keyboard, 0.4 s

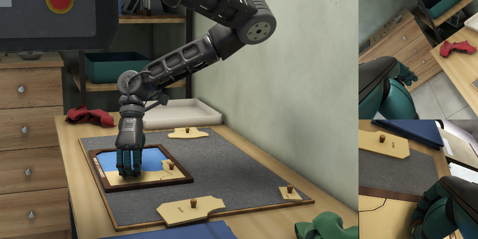R -108 440 1170, 6 99 10, -15 11 -98, 6, tips 15 36 124, 22 57 122, 4 58 120, -12 69 122. L -424 146 1367, 0 100 0, 29 0 -96, 96, tips 15 12 123, 21 -106 124, 4 -106 125, -13 -107 122. Base. Camera 478, 0 25 97, 100 -1 0

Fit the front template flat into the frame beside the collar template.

R> r1 z5 thumb 0 -7 1 index 0 5 1 middle 0 6 0 ring 0 4 0
